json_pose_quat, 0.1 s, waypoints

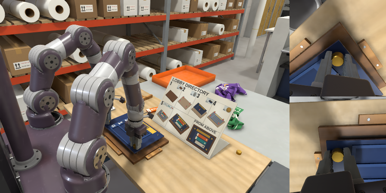R 367 -26 70, 0 -1 -100, -15 99 -1, 24. L 367 229 72, 0 0 -100, 75 66 0, 24. Base. Camera -77 -593 714, 58 67 -47, 76 -65 2
{"right": {"position": [0.367, -0.026, 0.070], "rotation": [0.001, -0.077, 0.997, -0.003], "gripper": 0.024}, "left": {"position": [0.367, 0.229, 0.072], "rotation": [0.000, 0.412, 0.911, 0.000], "gripper": 0.024}, "base": [0.000, 0.000, 0.000]}

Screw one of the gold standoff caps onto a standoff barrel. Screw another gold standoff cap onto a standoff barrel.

{"right": {"position": [0.367, -0.026, 0.066], "rotation": [-0.001, -0.072, 0.997, -0.002], "gripper": 0.000}, "left": {"position": [0.367, 0.230, 0.068], "rotation": [0.001, 0.412, 0.911, 0.001], "gripper": 0.000}, "base": [-0.001, -0.001, 0.000]}
